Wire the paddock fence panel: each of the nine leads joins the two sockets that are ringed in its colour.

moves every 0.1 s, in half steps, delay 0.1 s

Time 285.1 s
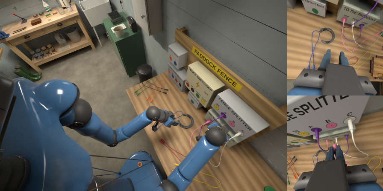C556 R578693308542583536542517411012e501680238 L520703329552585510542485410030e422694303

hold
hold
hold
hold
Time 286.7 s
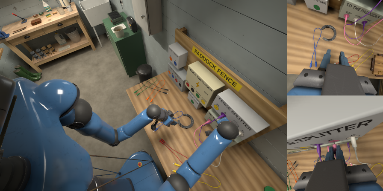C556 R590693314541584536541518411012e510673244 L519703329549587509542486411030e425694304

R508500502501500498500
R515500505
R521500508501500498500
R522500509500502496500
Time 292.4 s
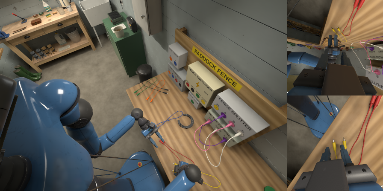C556 R516746263474596509531499595035e469694207 L494712296553558437576501565042e399690287

R500500500
R498508499503500504500
R497520501504502509500
R496532500505502516500
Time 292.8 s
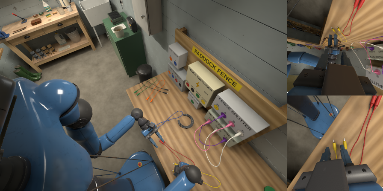C556 R516747262472595511531498595035e469694207 L494712296553558437576501565042e399690287

R496538498505502521500 L500500500
R496534498504502518500
R498522499503502513466
R498510499
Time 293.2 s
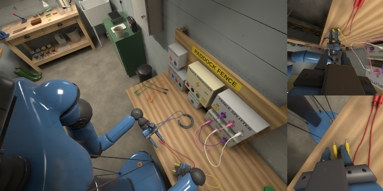C556 R515754262460591515533499594035e472693209 L494712296553558437576501565042e399690287

hold
hold
hold
R500500500
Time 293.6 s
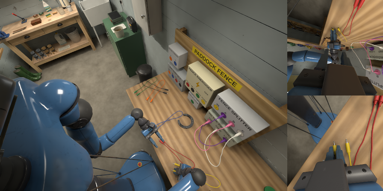C556 R515755262459590515533500594011e473693209 L494712296553558437576501565042e399690287

R500498500
R500486500502504505500
R501470503504512511500
R501452503509528513500
R501440503513542518500
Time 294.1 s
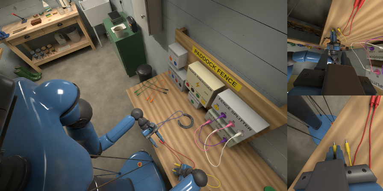C556 R515752262456588518537500593011e473693209 L494712296553558437576501565042e399690287

R501430503521552524500
R499418506531554532500
R500400509544546536500
R503384513557534538500
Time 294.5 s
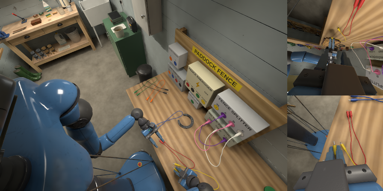C556 R515737263453575547568496573011e468694206 L494712296553558437576501565042e399690287

R504372513565528540500
R506366514571526541500
R506362514574526540500
R506358514574526540500
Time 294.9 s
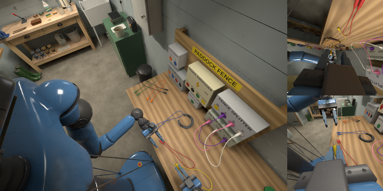C556 R516710266453530583585490552011e465694205 L494712296553558437576501565042e399690287

R509356513570524538500
R512358513565522535500
R512360511548516529500 L500508500499498497500
R513360509532512521500 L500520500500494496500
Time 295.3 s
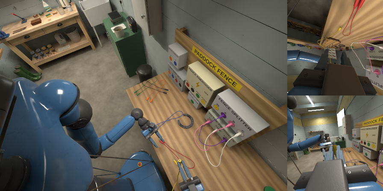C556 R518679269469473591595494531011e457693204 L494712296553558437576501565042e399690287

R511360510517506511500 L503536499500492496500
R509360509 L505552496499492497500
R505364507504500502500 L505568494498494499500
R502372505 L509578491
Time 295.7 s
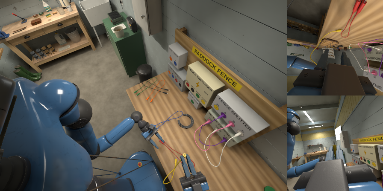C556 R520645271476458587597500526011e461693204 L495721296558556440573499569042e395689285

R501386503 L512582486499500502500
R499404502 L516580481501504503500
R499424502 L518570478501506503500
R500440500 L517556480504508502500
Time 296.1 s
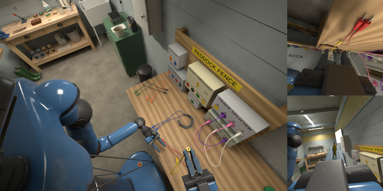C556 R520624272476457587597500526011e469694206 L497737293557556439573500568042e396689288

R500458500 L513538484504506502500
R498474499 L509522487502504501500
R498488499 L504510493
hold
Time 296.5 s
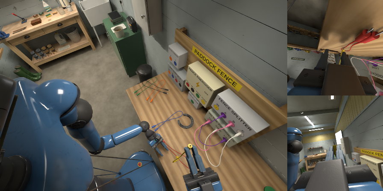C556 R520615272477457587597500526011e476693207 L500746289553557438576500565042e400691293

hold
hold
hold
L507502499504500502500
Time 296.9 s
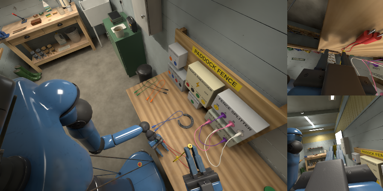C556 R520614272477456587597500526011e476693207 L500747289553557438576500565042e400691293

L517502497506500501500
L531504496511498501500
L542508492513498502500
L548508489511500501500
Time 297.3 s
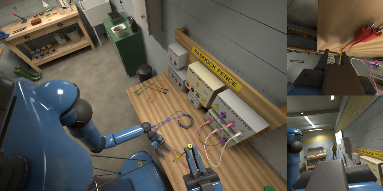C556 R520614272477456587597500526011e476693207 L505748288553562442576496565042e403692296

L551506488509500500500
L548504484510500498500
L543504482508502497500
L531502484505500498500
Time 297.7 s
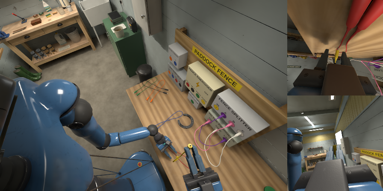C556 R520614272477456587597500526011e476693207 L516749285553566446576491564042e410693300

L518500487504500500460
L508500493503500499460
L503498499501500498460
L499498502500500500500
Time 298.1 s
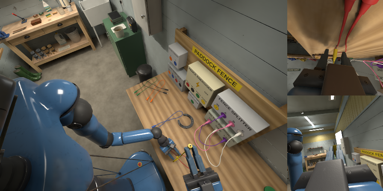C556 R520614272477456587597500526011e476693207 L520750283553567448576489564042e412693301

L500500500500500500465
L500500500
hold
hold
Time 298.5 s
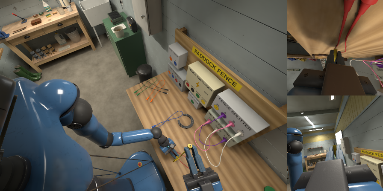C556 R520614272477456587597500526011e476693207 L520749283553566448576489564012e412693301

R501500503 L500498500
R505510512494500504500 L500488504505502496500
R510526525486500506500 L499472511510506489500
R516548544473502509500 L498454521521514481500
R521570560461504514500 L497438532531522475500
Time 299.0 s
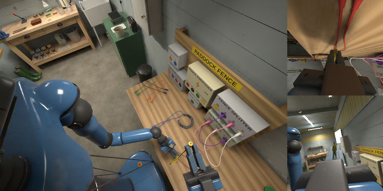C556 R522618276478462590597505526011e477693208 L520745285555566450577481560012e409693300

R527594574450506519500 L496426547545530469500
R533614580441508524500 L495420563558536465500
R538628575435514527500 L498424575568540467500
R540636567432520528500 L502430584572540474500
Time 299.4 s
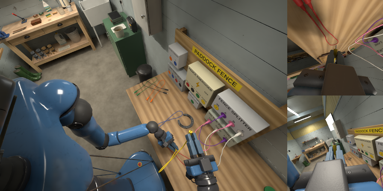C556 R527637290484491598595524517011e479693210 L519731294560569459580450533012e406693299

R540636554433524526500 L506438590575542480500
R539634538432530524500 L510444595576544487500
R540626523433538522500 L515454598577544494500
R538616508435544521500 L522462594575546502500
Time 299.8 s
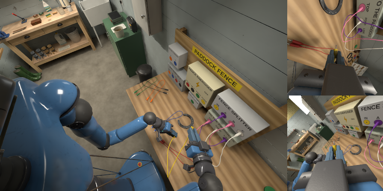C556 R535666302499539592588543483011e482692215 L520717313562576480572435474012e411693299

R538602497441548515500 L532470586570548509500
R536586487445550510500 L543478578563546514500
R534564486453552505500 L558486572550538512500
R533542492460550500500 L572494570536530509500
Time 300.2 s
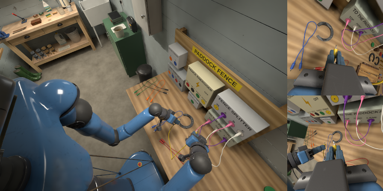C556 R543689302519575563569536437011e484691221 L526710333554584502555466424012e426693305

R529520513471540499500 L584500569522520505500
R527504536482528500500 L591506569511510501500
R522492549491516500500 L583508562504504497500
R518488552497508501500 L568506552
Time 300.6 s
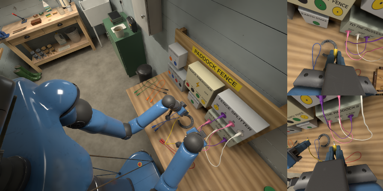C556 R550695307534587535544518412011e489686235 L546711350551585509542484411012e449688315

R515490541499504502500 L547506535499500497500
R510494525499502502500 L530504520
R504496511 L514500507
hold
